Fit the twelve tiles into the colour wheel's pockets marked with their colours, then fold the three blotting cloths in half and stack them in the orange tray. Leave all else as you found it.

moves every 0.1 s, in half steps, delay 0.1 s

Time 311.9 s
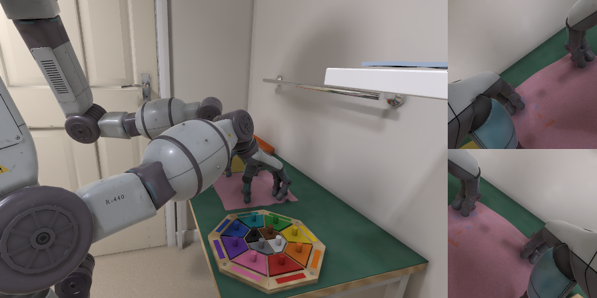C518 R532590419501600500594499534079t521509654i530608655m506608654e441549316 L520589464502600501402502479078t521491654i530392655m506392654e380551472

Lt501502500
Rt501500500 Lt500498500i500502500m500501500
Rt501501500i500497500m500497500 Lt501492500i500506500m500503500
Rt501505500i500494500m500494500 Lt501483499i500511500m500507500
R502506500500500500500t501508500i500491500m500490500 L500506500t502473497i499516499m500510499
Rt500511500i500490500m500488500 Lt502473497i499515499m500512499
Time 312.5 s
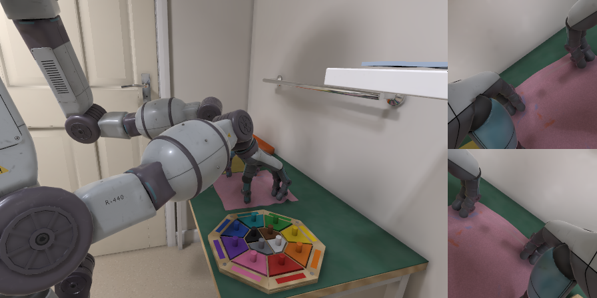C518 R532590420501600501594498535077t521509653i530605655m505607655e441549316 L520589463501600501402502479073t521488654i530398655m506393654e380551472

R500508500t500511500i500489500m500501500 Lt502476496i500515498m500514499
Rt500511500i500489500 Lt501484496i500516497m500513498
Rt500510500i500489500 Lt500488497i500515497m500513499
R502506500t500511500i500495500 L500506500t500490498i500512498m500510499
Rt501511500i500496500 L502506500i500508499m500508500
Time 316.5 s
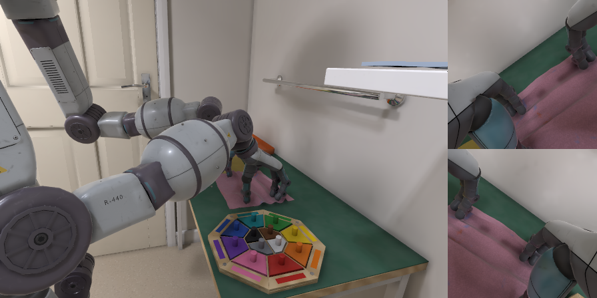C518 R532590419501600500594499535072t521510654i530601655m506604654e441549316 L520589463501600500402501479064t521485654i529405655m506396654e380551472

Rt500505500 Lt501494499
R502508500t500504500m500497500 Lt500497500i500501500m500505500
Rm500497500 Lt500498500
Rt500503500i500501500
Rt500502500 Lm500502500
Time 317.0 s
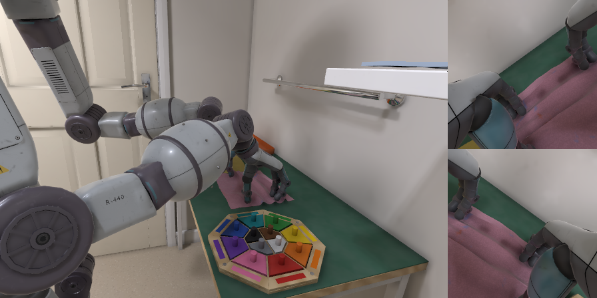C518 R532590420501600501594499535069t521511654i530600655m506601654e441549316 L520590463501600501402501479056t522481653i529407654m506403654e380551472

Lt500499500
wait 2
R502504500498500502500t500506500i500498500m500498500 L502504502498500502500i500499500
R504502502496500506500t500510499i500496499m500497499 L504502502499500508500i500498500
R504502502497500510500t500510499i500495499m500496499 L506502502499500510500i500497500
R504502502497500512500t500499500i500502500m500502501 L504502502497500512500
R502502500495500512500i500503500m500503501 L502504502497500512500i500496500
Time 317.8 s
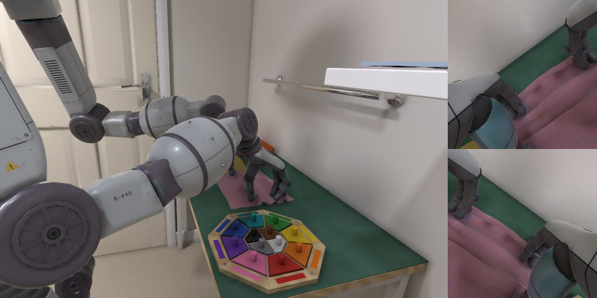C518 R533589420496600499594504535057t522520653i530598654m506598654e443549318 L521589464496600499402496479054t522480653i529407654m506405654e383550472

R498502500502500496500i500504500 L500502500502500496500i501496501m500499501
Ri500504500m500503500 Li501496501
Ri500501500 L496502498i500499500
hold
Ri500499500 Li500501500
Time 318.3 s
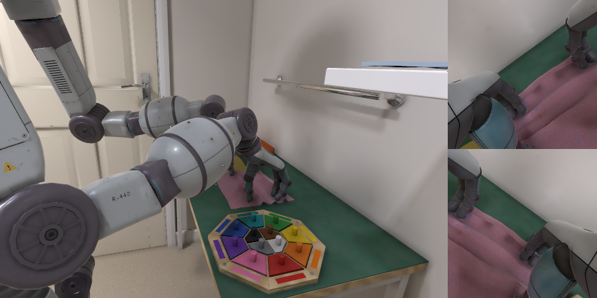C518 R533589420497600499594503535066t521515653i530602654m506602654e443549318 L521589463497600500402497479057t522480653i530403655m506403655e383550472

R502502500498500502500 L500502500498500502500
R500502500496500506500 L500502500498500506500
R500502500497500508500 L502504500499500508500
R502502502497500508500 L502504500499500508500
R502504502497500508500m499499501 L502504500497500508500
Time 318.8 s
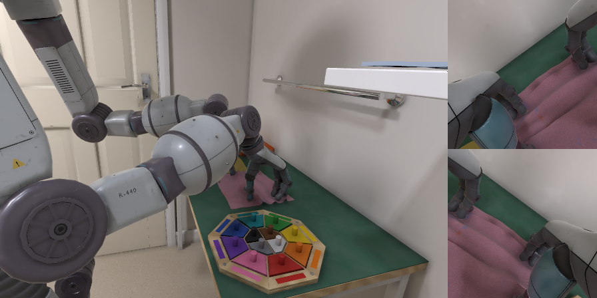C518 R533589420494600498594507535066t521515653i530602654m506602654e444548319 L521589464493600499403493479056t522480653i530404655m506404655e385550472

R502504500497500508500 L502506500497500510500
R504506500497500508500 L502506502
R506506500 L504506502
R510508501 L508508503m500499500
R516506503 L516506505
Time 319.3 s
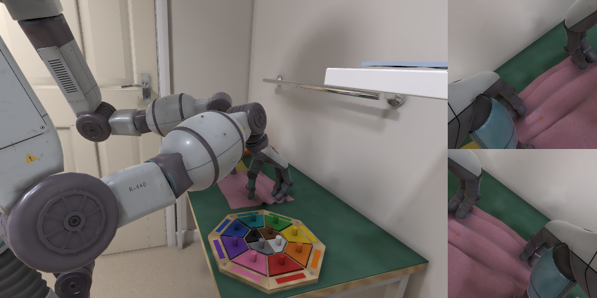C518 R534589420489599495593512534065t521515653i530601654m505600654e447547322 L522588464489599498403489479055t522480653i530405655m506405654e389549473

R525506506m500503501 L523506508
R529506508 L527506508i500496500
R527506508m501504501 L527506510
R527506506i500503501 L525508508500500502500i499494500
R527506506m500506501 L525508508i499494500m499497501
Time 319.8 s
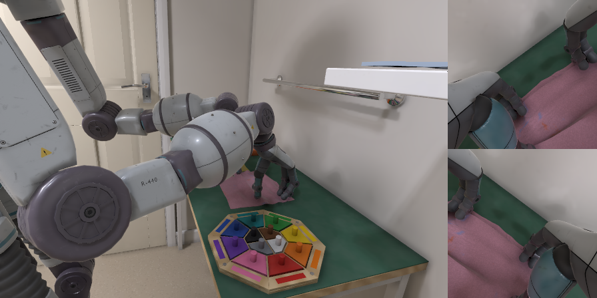C518 R539589422489599495593512534063t521515653i530599654m506598654e451546325 L527589465489599497403488479054t522480653i530407654m506405654e394548473

R527508506i500504501m500507501 L527506508i499492500
R525508506i500506500 L523508508i500492501
R518508505m500506500 L516508505m500496501
R512508501i500507500m500506500 L510508503m500495501
Rm500506500 Li501492501
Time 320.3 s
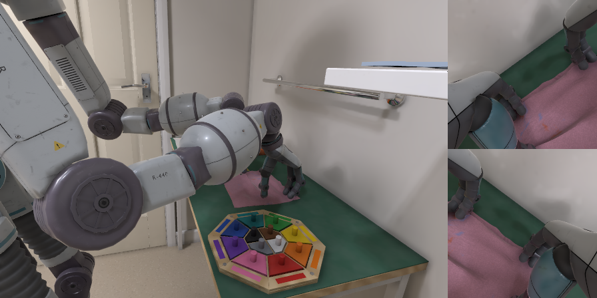C518 R544588423488599495593512534064t521515653i530599655m506601654e454545328 L532588467488599497403488479054t522480653i529406654m505405654e399547473

Ri500507500m500505501 Lm500495501
Li501492501
Li501492501
Ri500506500 Li501491501m501496501
Ri500505500
L506508502498500504500
Rm499503501 L508506501497500510500m500497501
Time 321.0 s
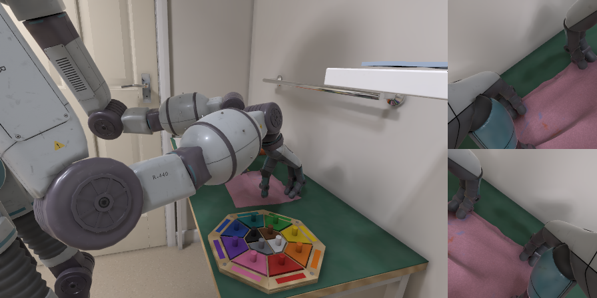C518 R544588423489599496593512534067t521515653i530602654m506602654e454545328 L532588467489599498403488479056t522480653i530404655m506403654e399547473

L508506501497500514500i500492500
Ri500503500 L508506501497500516500
L508506501497500516500m500498501
Rm500503501 L508506501497500516500
L508506501497502514500
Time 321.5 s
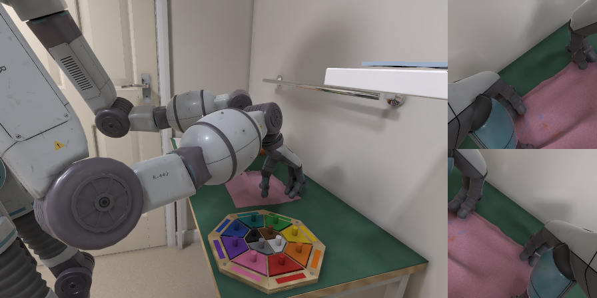C518 R544588423489599496593512535067t521515653i530603654m506602654e454544328 L533587467479598495405478479057t522480653i530404654m506403655e406545473

Ri500502501 L508508501497502510500
L510508503
Ri500502500m500503501 L514508505
Ri500501500 L518508505i500491501
Rm500502501 L520510504
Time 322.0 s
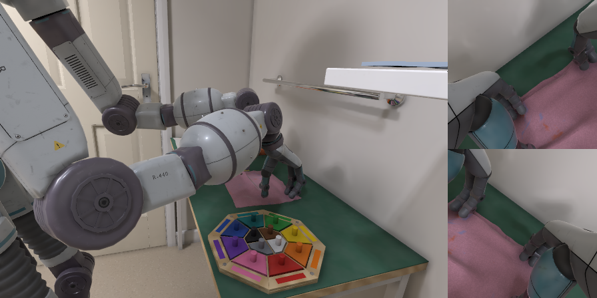C518 R544588423489599496593512535067t521515653i530602655m506602655e454545328 L535587468473596494406472480056t522480653i530404654m506405655e412543473

L523510506
L523510506m499495501
L519510507
Ri500501500 L512510505i500489500
L508510503
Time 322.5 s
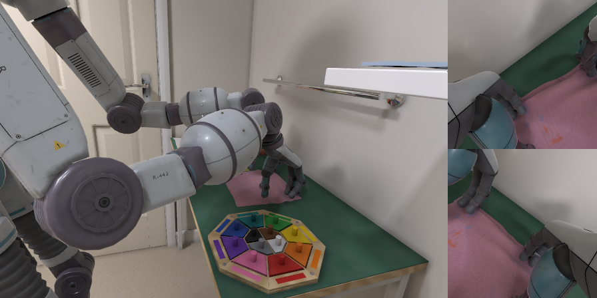C518 R544588423489599496593512535066t521515653i530602655m506602655e454544328 L539587469473596494406472480055t522480653i530406655m506405655e416541473

Ri500500499 L506510504m500494500
Li500489501
hold
Ri500499500m499502500 Li501488501
hold
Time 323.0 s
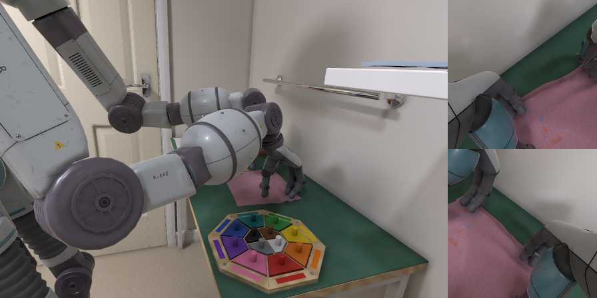C518 R544588423489599495593512535066t521515653i530602654m506602654e454544328 L540587469473596494406472480056t522480653i530405655m505402654e417541473

hold
R504506500e506496494 L502508502500498500500m501497501
R502502498500502500500e511494487 L500504502502498498500
R502498498502502498500e507496485 L498496502504500494500i500488500
R500492500504502496500t500501500i500499501m500500501 L494490500503500490500t500499500i500494500
R498486502504502496500t500504500i500495500m500495500 L488490501503500486500t500497500i500502500m499505500
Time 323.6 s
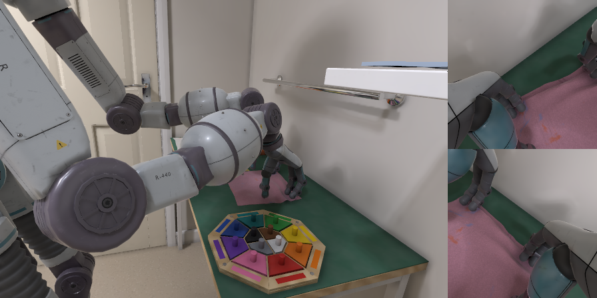C518 R545588423490599496594510534066t521515653i530601654m505603655e456544326 L540586469476597495405476479062t522480653i530395655m506400655e415541473

R494488500504502494500t500505500i500495500 L482494499503500484500i500510500
R490496501501502492500i500495500m500494500 L480502500505500484500i500510499m500506499
R488504503501502492500t500504500i500496500m500495500 L480506500505500484500t500496500i500501500m500501500
R490508503503502492500t500500499i500499500m500499500 L480510500505502484500t499502500i500501500m500501500
R490510503503502492500t500507499i500496499m500498499 L482510499503502482500t500501500i500501500
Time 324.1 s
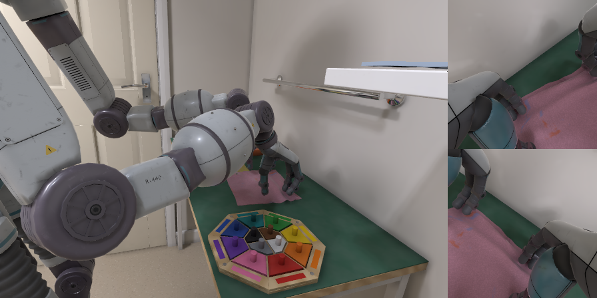C518 R543586424497600499595503532054t522520653i530594655m505595655e453545324 L536585469491600499403491479052t522476653i530403655m506405655e403545474

R492514501502502494500t500501500i500499500m500499500 L484514499503502486500t500495499i500507499m500503499
R496516500t500502500i500498500 L486518499501500490500t500499500i500502500m500501500
R500516498t500507500i500495500m500496500 L492522499502500494500t500498500i500501500m500501500
R500512500t500500501i500501500m500499500 L498518500t500503500
Rt500498500 L500512500t500502500
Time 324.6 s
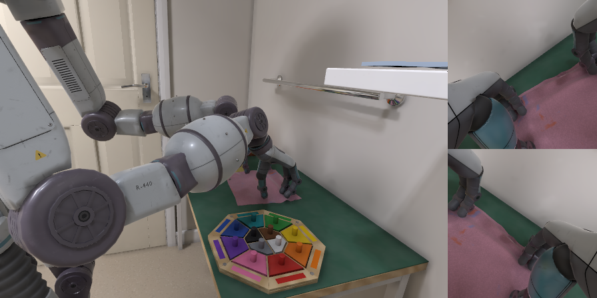C518 R542589424500600500595499531044t522526653i530590654m505592655e449547323 L534589469502600501402502480048t522475653i530407654m506407654e393548473

hold
Rt500498500
L498504500t500501501m500499500
R500502500
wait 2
R500504500 Lt499503500
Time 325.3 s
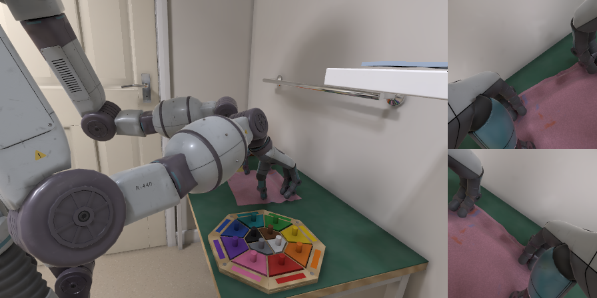C518 R542590424501600500595499531050t521522653i530593654m505593654e449547323 L534589469501600501402501480049t522476653i530407654m506407654e393548473

hold
Rm501501500
Lt499504500
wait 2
R500506500 L498506500
L498508500t499505501
R500508500
Rm500501500
L500510502
Lt500506500
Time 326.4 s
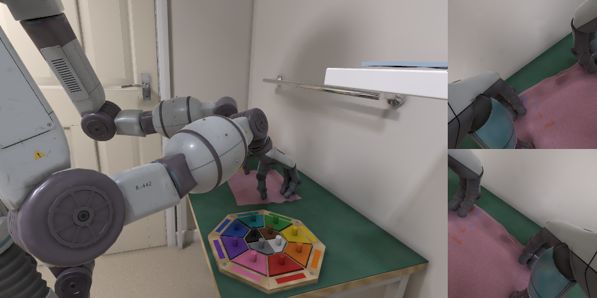C518 R542590424500600500595500531050t521523653i530593654m506593654e449547323 L534589469501600501402501480049t521476653i530407654m506407654e393548473

L498510500
Rm499500501 Lt499506500
L498508500
Ri500499501 Lt499507501
hold
Rm500501501
hold
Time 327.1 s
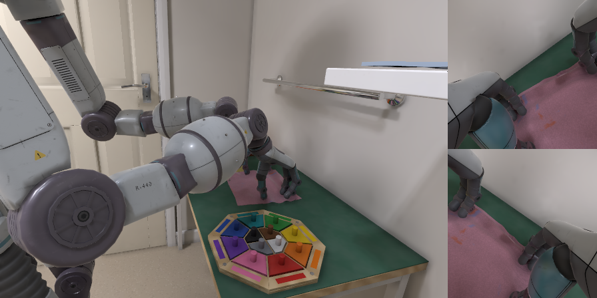C518 R542590424501600500595499531050t521522653i530593655m505593655e449547323 L534589469501600501402501480049t521476653i530407654m506407654e393548473

Ri500500499
Lt500508501
Lm500501501
Rt500501499m501501500
Rt500503500i500498500m500497500 Lt500501500i500502500m500502500
Rt500507500i500495500m500493500 Lt500495500i500506500m500505500
Rt500510500i500491500m500490500 Lt500491500i500509500m500509500
R500510500t500512500i500490501m500500499 Lt500488500i500511500m500512500
Rt501508499i500497500m500497499 Lt500495499i500501500m500502499
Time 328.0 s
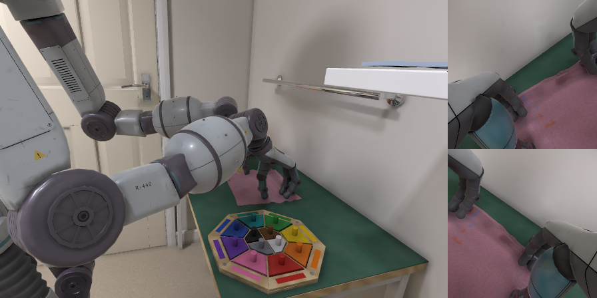C518 R542590424501600500595499531042t521526653i530588654m506589655e449547323 L534589469501600501402501480044t521476654i530412654m506410655e393548473

Rt502518496i500492498m500494498 Lt501483496i500508498m500504498
Rt503526492i500485495m501488497 Lt502473493i499513496m500507497
Lt503470493i499516496m500509498
Rt501514496i500490497m500493499 L502506502t502481494
Rt500504499i500496499m500496500 L498506500t501493498i500505499m500505499
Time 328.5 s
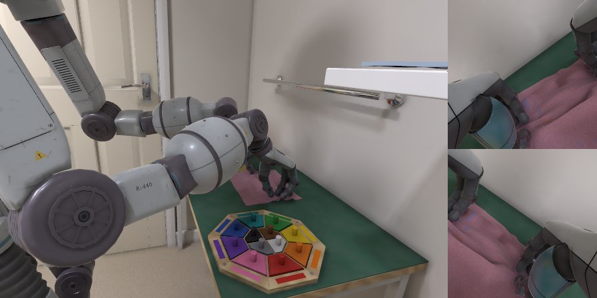C518 R543590424500600500595500531004t524552647i530572651m506579652e449547323 L534590469501600501402501480006t523451649i529429651m506421652e393548473

R498506498t499501501i500498500m500497501 Lt500499500i500503500m500503500
Rt499498502i500499501 L498506500t499503502i500500501m500501501
Rt499495503i500501501m500499501 Lt499506503i500499501
Rt499493503i500502502 Lt499507503i500498501
Rt499493503i500503502m500499501 Lt499506503m500499502
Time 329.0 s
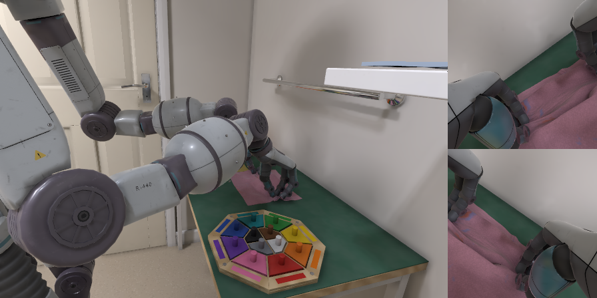C518 R543590424501600500595499531001t523552649i530570652m506576652e449547323 L534590469502600501402502480003t522451650i529430652m506425652e393548473

R498508500t499493502i500504502 Lt499507503i500497502
hold
Rt499494502m500499501 Lm500500501
hold
Lt499505502i501499501
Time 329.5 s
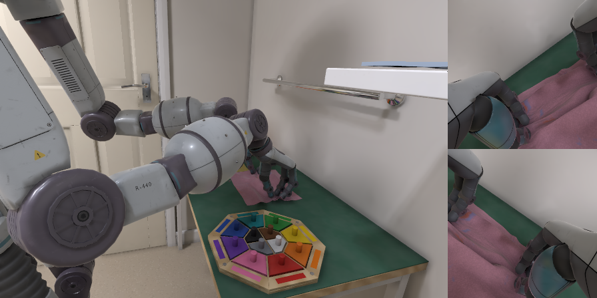C518 R543590424501600501595499531007t522547651i530572653m506576654e449547323 L534590469502600501402502480005t522453651i529428653m506426654e393548473

Rt500503499i500498499m500497499 Lt500498499i500504499m500503499
R498508500t501512496i500492497m500494498 L498508500t501489496i500509497m500506498
Rt502519493i500487496m500492497 Lt502481492i500514494m500508497
R500506500 L500506500t502484494i500513495
Rm500495498
Rt502512495i499490496m500496499
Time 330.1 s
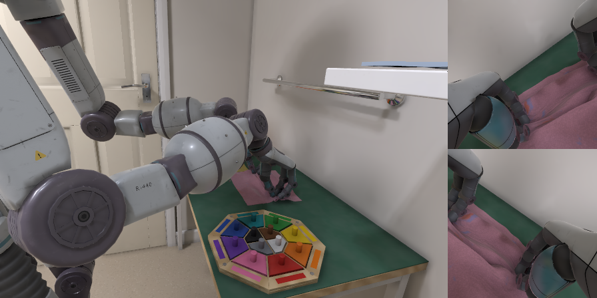C518 R542590424501600500595499531000t522554649i530568652m506570652e449547323 L534590469502600501402502480000t523448650i530431653m506432652e393549473

Rt502512495m500495499 Lt501485494i499514495m501503499
Rt502512495
Rt502513495i500489496
Rm500495498 Lt502484494m500504499
hold
Ri499489496 Li500514495
Rt503513495i499488496 Li500515495
R500506498 Lt502483494
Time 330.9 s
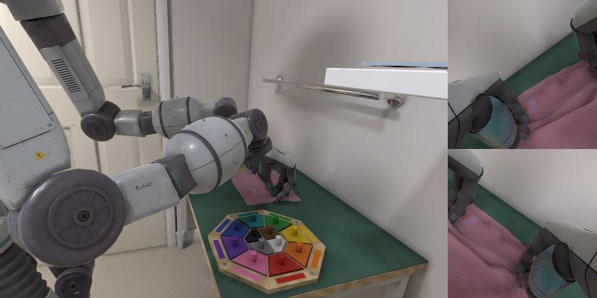C518 R542590424501600500595499531000t521555649i530567653m506568652e449547323 L534590469502600501402502480000t523448650i530431654m506433652e393548473

R500504498t503514495m501496499 L498504498t501483493i499515494m500504499
R500498498t503514495i500488495m501496499 L498500498t502482493
R500494498i500487495 L500494498i499516494
R500486500 L500486500t502482493i499516494m500504498
R500480500t503514494m500497499 L500480500m500505498
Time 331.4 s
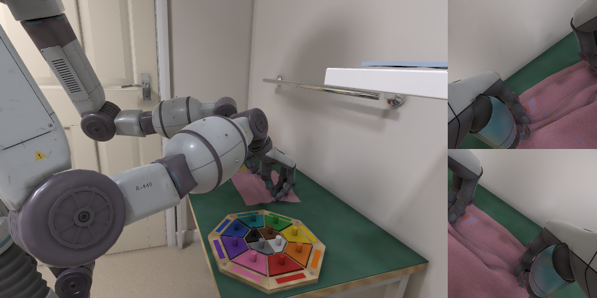C518 R542589424500600500595500531000t521557649i531567653m506565652e449547323 L534589469501600501402502480000t522448651i531432654m506434653e393549473

R500478500i498486494m500497499 L500480500t502481493
R498480500 L500482500
R500484500 L500484500t502481492i498516493
R500488500t504514494 L498488500t502481492m501505498
R498492500 L498492500
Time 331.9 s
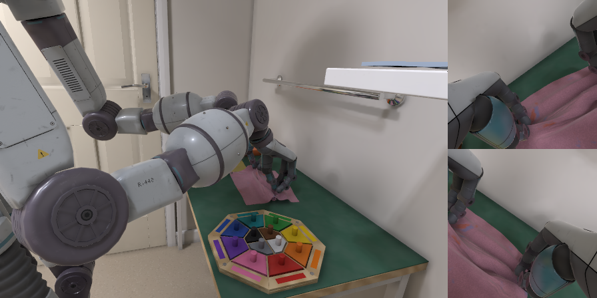C518 R542584424501600500595499531000t520557649i529567654m506564652e450546323 L534584469502600501402502480000t522448651i530432654m506434653e393548474

R498496500t501490504i500502501m499504502 L500496500
Rt501494504i500499501m499500502 Li500517493
Rt501496503i500497501m500500502
Rt501499501i500497500m500501501
R500500500t502510497i500492497m501497499 L500500500
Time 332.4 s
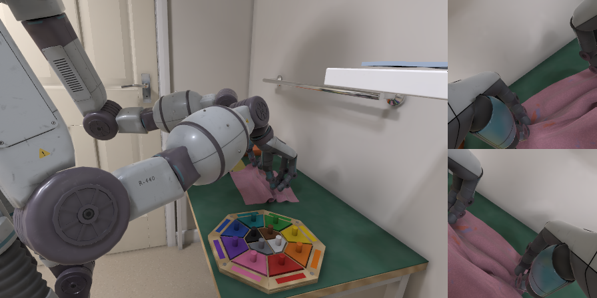C518 R542582424500600500595499531000t521551653i529568655m506565654e450546323 L534582469501600501402502480000t522448651i531432654m506435653e394548474

Rt503520492i500486494m500493497
Rt503521492
Rt502512496i499492497m500497499 Lt502488495i498511496m500501499
Rt501503499i499497499m501500500 Lt500502500i499499499m500493501
Rt500500499i500499500m500501501 Lt500514501i499490500m500487501
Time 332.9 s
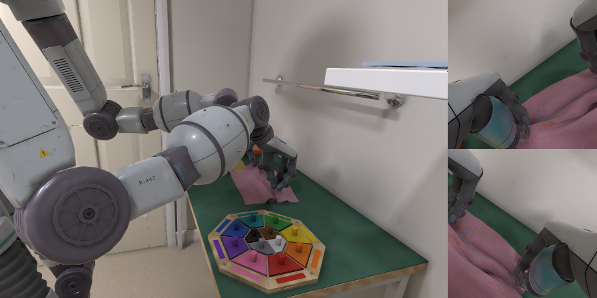C518 R542582424500600500595500531000t521554652i531565654m505562653e451546323 L534582469501600501402502480000t522448651i531432654m506434653e394548474

Rt500500499 Lt500516502i500489500m500487501
Ri500499499 Lt500514502i500490501m500492501
Lt500505501i500496501
Li500499500
hold
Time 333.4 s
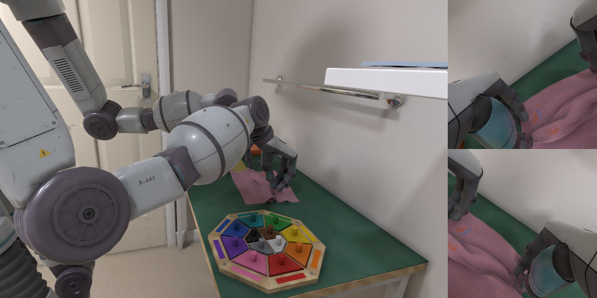C518 R542582424500600500595500531000t521551652i530566654m505563654e450546323 L534582469501600501402502480023t521464653i530420655m506420654e394548474

Ri500498500
Rt501502500
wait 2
R496500498 L496498498
R490500497 L492492499
R482500495 L486486497500498502500
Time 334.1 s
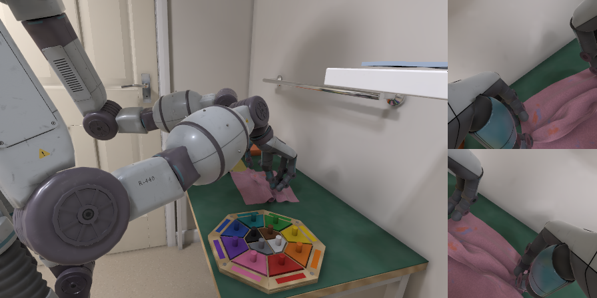C518 R542582424500600500595500531000t521551653i530566655m505563654e450546323 L533582469501600501402502480023t521463653i530421654m506420655e394548474

R475500494t501503499 L477484494498498502500t500498500i500501500m500502500
R469500490500498500500 L467488490t500495500i500504500m500505500
R463500489t501503500i499497499 L459496489t500495500
R461500489 L455500489500500502500t500495500i500504500m500505500
R461500491 L455504489t500496500i500504500m500505500
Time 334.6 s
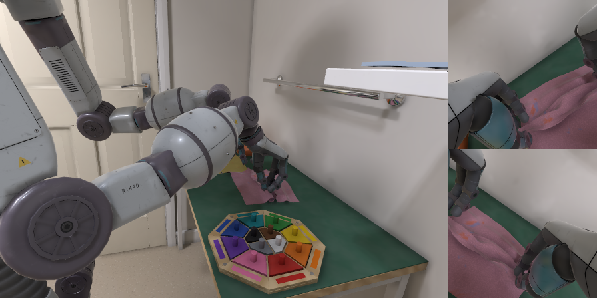C518 R534582422501600500595499532000t521552653i530566655m505563654e446548320 L525579467501600500402501479014t522459653i530424654m506425655e388549474

R463502491500498502500t501502499i500498499 L457506489t500496500i500504500m500505500
R463506491 L459514489t500496500i500505500m500505500
R469514490498498500500 L465522493t500495500i500505500m500505500
R473526492t501503499i500497499 L473532494t500495500i500505500m500505500
R482528495 L482536495t500495500i500505500m500504500
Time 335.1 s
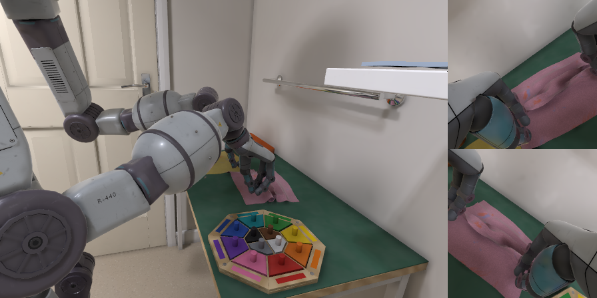C518 R525584419500600500594500533000t521552653i530566655m505563654e439550315 L515583464500600500402500479001t522453653i530431655m506432655e377550474

R488528497 L490532497t500498499i500502499m500501499
R494520498e495500492 L494526498t500490496i500507497m500504498
R496514498 L496516498t502481493i499513495m500507497
L498506498t503475490i499517493m500509496
hold
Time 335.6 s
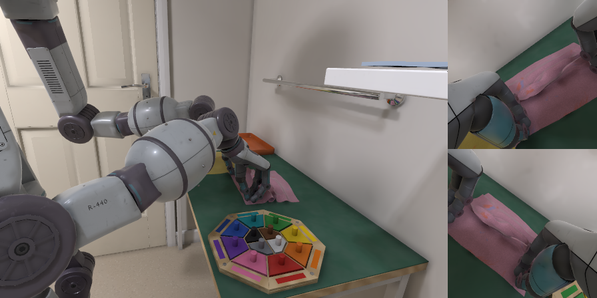C518 R522589419500600500594500533000t521552653i530566655m505563654e436551313 L513589464500600500402500479000t521447652i530434654m506438653e373551472

Li499516493
Rt500503499
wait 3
R500498500
hold
Rt501502499
Ri500498499
hold
R500502500i500498500 L500502500
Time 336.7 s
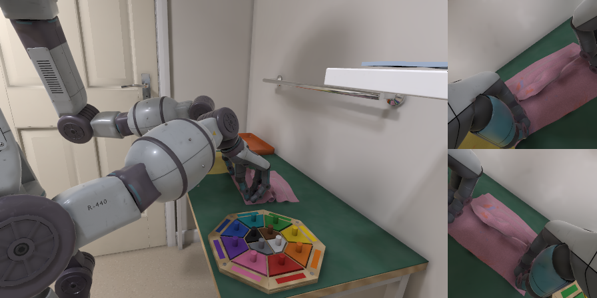C518 R522589419500600500594500533000t521552652i530566654m505563654e436551313 L512589464500600500402500479000t521446652i529434654m506439653e373551472

hold
R500504500 L500504500
R500504500i500498499 L500504500
R500504500t501511497i500492497m501497498 L500504500
Rt503521492i499486494m501494496 L500506500
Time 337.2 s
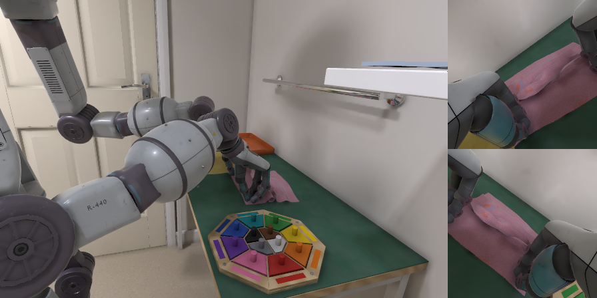C518 R523590419500600500594500533000t521552652i530566655m505563654e436551313 L512590464500600500402500479000t521446652i529435654m506439653e373551472

R496504498t503525490i499483493m501492496 L496504500
R492504497i498483493 L492504497
R485504493t504523491m500493497 L483504491
R475504488 L471504486t504478491
R468504480 L463504483
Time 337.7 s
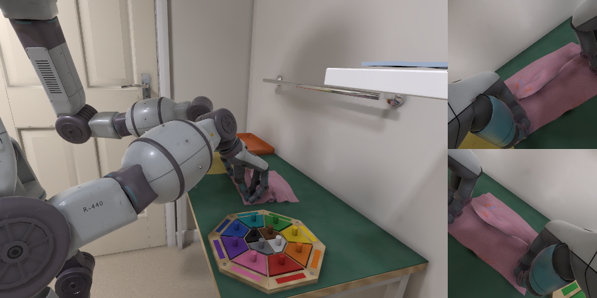C518 R521590418501600500594499533000t520556652i530566655m506562654e435551312 L510590463500600500402500479000t521446652i529434654m506439653e371551472

R464504479500500502500i499482492 L460504481
R466504480 L462504481
R467504482 L462504481
R467502482i498482492 L463504483
R465502485 L461504483
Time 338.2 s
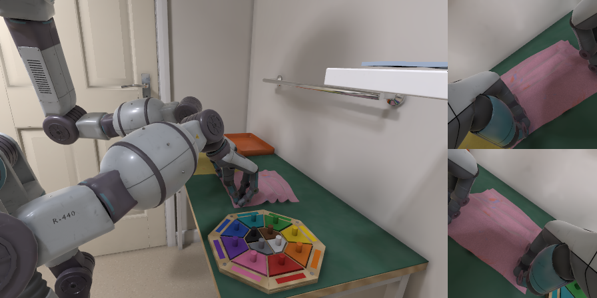C518 R512590413500600501594500533000t520556652i531566655m505562654e428552307 L501590458501600500402501479000t521446652i529434654m506439653e362552470

R465504485 L461504485
R465504487 L459504485
R465504487 L459504487
R465504487 L461504487
R463504487 L461504487
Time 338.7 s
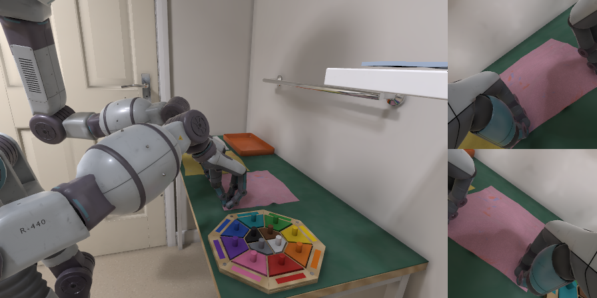C518 R504590410500600501594500533000t519556652i529566655m505562654e422552302 L491590455501600500402501479000t520446652i529434654m506439653e353551468

R463504487 L459504485
R463504487 L459504487
R463504487 L459504487
R463504487 L459504487
R465504487 L459504487
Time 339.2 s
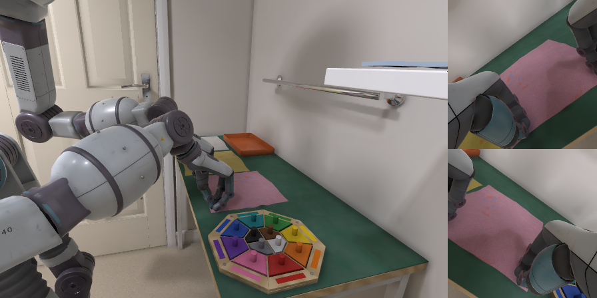C518 R494590406500600501594500533000t519556652i529566655m505562654e415552297 L481590451501600500402501479000t520446652i529434654m506439653e343550467

R469504488 L465504489
R477504492 L475504492
R486504495 L486504497
R494504498
hold
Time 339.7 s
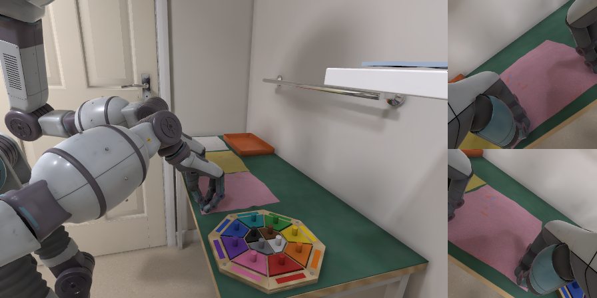C518 R489590404500600500594500533000t519556652i529566655m505562654e410552294 L475590449501600500402501479000t520446652i529434654m506439653e336548465

hold
L498504500
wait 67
R498498500 L498498500
R498490500 L498490500
R500472500 L500474500
R500460500 L500462500
R500468500 L500466500
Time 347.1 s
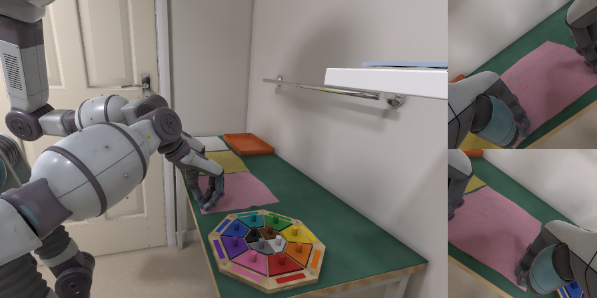C518 R489587404500600500594500533000t519556652i529566655m505562654e410552295 L475587449500600500402500479000t520446652i529434654m506439653e336548466

R500482500 L500480500
R500492500t502503499i501495498m501500500 L500492500t503485494i500512496m501503499
Rt502499499i501497499m500501500 Lt502492497i501507498m500501500
Rt501497500i501499500m500502501 Lt501500499i501502499m500498501
Lt500502500i501501500
